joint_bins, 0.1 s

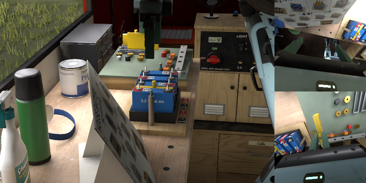R joints 134 47 -107 97 107 -90 48, 500 -267 224, 0 0 -100, 0 -100 0, 13. L joints 3 126 36 111 -51 92 -142, 375 339 345, 0 0 -100, 0 -100 0, 110. Torso joints 467. Base. Camera 229 1389 669, 16 -91 -39, -99 -17 -2

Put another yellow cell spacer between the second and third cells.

127 119 132 133 130 130 143 0 127 128 128 128 128 127 128 255 129 128 128 128
